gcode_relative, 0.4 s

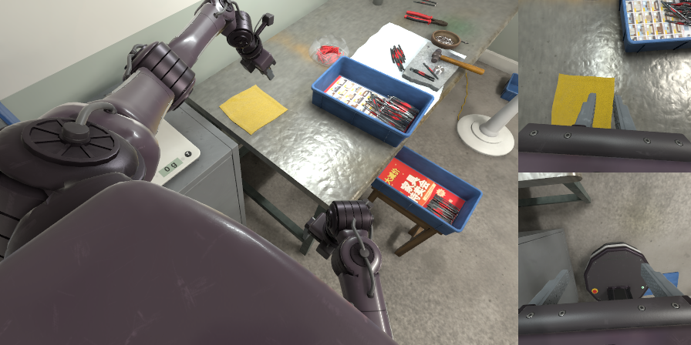R 368 72 806, 0 0 -100, 0 -100 0, 110. L 657 544 915, 47 -4 -88, -9 -100 0, 26. Camera 105 51 1510, 38 36 -85, 69 -72 0

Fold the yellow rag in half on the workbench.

T1 G91 G1 X0.4 Y0.4 Z-37.8
T2 G91 G1 X0.6 Y-0.8 Z-38.0
